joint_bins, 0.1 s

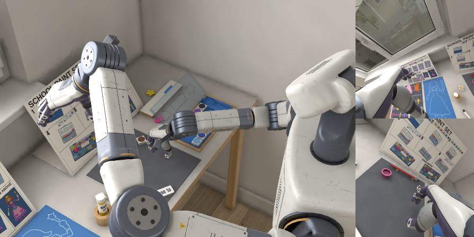R joints 11 43 -21 109 13 -82 61, 516 -354 57, 0 0 -100, 85 -53 0, 42, tips 14 18 124, 24 75 126, 6 75 125, -10 41 66, -21 39 60. L joints 109 9 -73 70 69 -97 57, 625 -10 518, 0 0 -100, -100 0 0, 96, tips 15 12 123, 21 -106 124, 4 -106 125, -13 -107 122, -28 -104 102. Torso joints 660. Base. Camera 204 746 1310, 16 -70 -69, -98 -21 -1

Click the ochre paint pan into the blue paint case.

141 115 120 118 119 119 130 112 128 128 128 128 128 128 128 128 128 128 128 128 128 128 128 128 128 128 128 128 128 128 255 128 128 128 128 128 128 128 128 128 128 128 128 128 128 128 128 128 128 128
